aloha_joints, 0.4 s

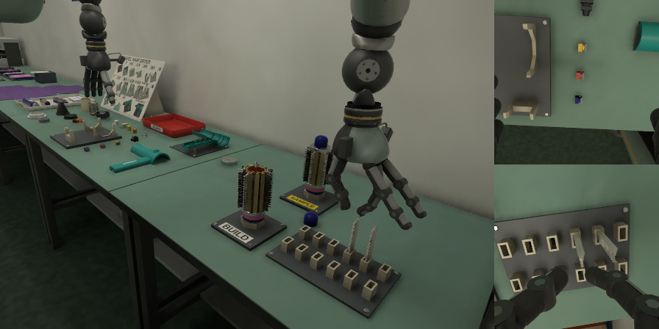R joints 94 66 -125 94 -61 -5 -151, 461 -482 125, -1 -9 -100, -2 -100 9, 14, tips 0 -17 145, 23 103 129, 0 15 147, -23 98 133. L joints -46 120 9 115 -45 3 -139, 402 437 183, 0 0 -100, 0 -100 0, 126, tips 0 76 145, 23 -74 147, 0 -74 147, -23 -74 147. Torso joints 825. Base. Camera -48 -697 404, 67 64 -38, 70 -71 4
[-0.803, 2.094, 0.158, 2.011, -0.785, 0.052, -2.420, 1.00, 0.000, 0.076, 0.145, 0.023, -0.074, 0.147, 0.000, -0.074, 0.147, -0.023, -0.074, 0.147, 1.640, 1.150, -2.181, 1.637, -1.069, -0.083, -2.638, 0.11, 0.000, -0.017, 0.145, 0.023, 0.103, 0.129, 0.000, 0.015, 0.147, -0.023, 0.098, 0.133, 0.825, 0.000, 0.000, 0.000]

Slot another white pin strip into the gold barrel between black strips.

[-0.804, 2.094, 0.158, 2.010, -0.785, 0.052, -2.421, 1.00, 0.000, 0.076, 0.145, 0.023, -0.074, 0.147, 0.000, -0.074, 0.147, -0.023, -0.074, 0.147, 1.636, 1.160, -2.186, 1.615, -1.052, -0.080, -2.691, 0.11, 0.000, -0.016, 0.145, 0.023, 0.103, 0.128, 0.000, 0.015, 0.147, -0.023, 0.102, 0.129, 0.825, 0.000, 0.000, 0.000]
